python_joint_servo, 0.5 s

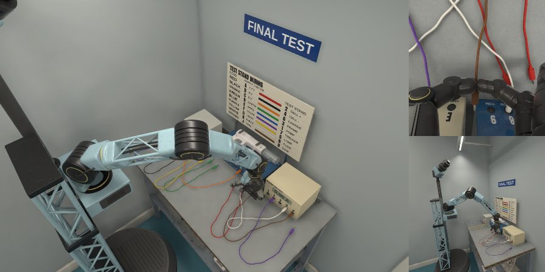R joints 54 63 31 90 -42 39 -95, 676 -387 58, 3 3 -100, -3 100 3, 0, tips 0 -12 158, 30 109 170, 0 8 161, -30 96 176. Torso joints 629. Camera -34 -911 1326, 45 56 -69, 76 -65 -4
arm.servo_j([0.945, 1.093, 0.544, 1.576, -0.737, 0.681, -1.657])
arm.gripper.move(0.000)
arm.move_thumb(0.000, -0.012, 0.158)
arm.move_index(0.030, 0.109, 0.170)
arm.move_middle(0.000, 0.008, 0.161)
arm.move_ring(-0.030, 0.096, 0.176)
torso.move(0.629)

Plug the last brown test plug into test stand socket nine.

arm.servo_j([0.971, 1.172, 0.527, 1.529, -0.747, 0.649, -1.707])
arm.move_thumb(0.000, -0.007, 0.154)
arm.move_middle(0.000, -0.001, 0.155)
